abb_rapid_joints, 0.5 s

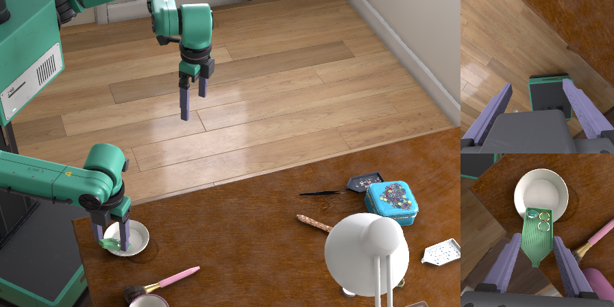R joints 119 50 -126 73 -69 84 -78, 501 -267 77, 0 -1 -100, 100 8 0, 49. L joints 118 24 -98 80 114 -98 56, 512 88 185, 0 0 -100, 0 -100 0, 80. Torso joints 584. Camera 1002 -936 1198, -25 65 -72, 91 41 6
T_ROB_R: MoveAbsJ [119.2,49.7,-125.9,73.0,-68.9,83.8,-78.3], vmax, fine, tool0;
T_ROB_R: g_MoveTo 49.1;
T_ROB_L: MoveAbsJ [117.5,24.2,-97.5,80.3,114.0,-98.1,56.3], vmax, fine, tool0;
T_ROB_L: g_MoveTo 80.0;
Set_torso [584.2];

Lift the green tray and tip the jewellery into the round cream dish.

T_ROB_R: MoveAbsJ [119.7,39.4,-123.9,78.7,-83.3,88.2,-69.8], vmax, fine, tool0;
T_ROB_R: g_MoveTo 47.0;
